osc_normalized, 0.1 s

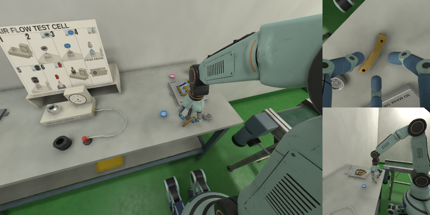R 351 -25 865, -1 0 -100, 93 36 -1, 42, tips 0 -29 147, 25 14 146, -25 14 147. Base. Head -14 52. Camera 62 192 1364, 60 -15 -79, -24 -97 0

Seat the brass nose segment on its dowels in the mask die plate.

[0.006, 0.005, -0.050, 0.000, -0.002, 0.015, 0.41, 0.000, 0.000, 0.000, 0.000, 0.000, 0.000, 0.000, 0.000, 0.000, 0.000, 0.000, 0.000, 0.000, 0.000]
